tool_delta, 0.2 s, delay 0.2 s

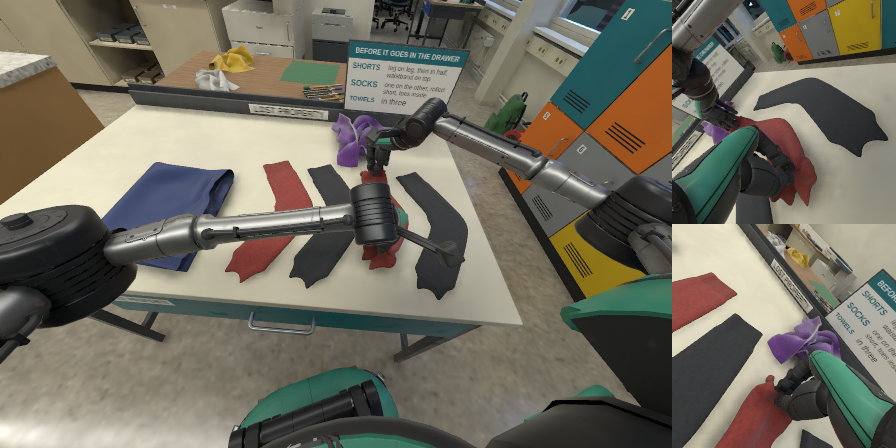R 128 399 509, 0 100 -1, -41 1 91, 0, tips 14 40 125, 21 51 126, 5 51 126, -13 47 122, -27 49 109. L 124 398 255, 0 100 0, -53 0 -85, 0, tips 14 -39 125, 21 -50 126, 7 -50 125, -13 -47 122, -28 -49 109. Base. Head -17 41. Camera 1226, 5 79 62, 100 -6 0

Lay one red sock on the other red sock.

R504501470500500500500t506539478i497477489m500489494r500500500l500501500 L495501471500499501500t506461478i497522489m498510495r500500500l501499500 B500500500
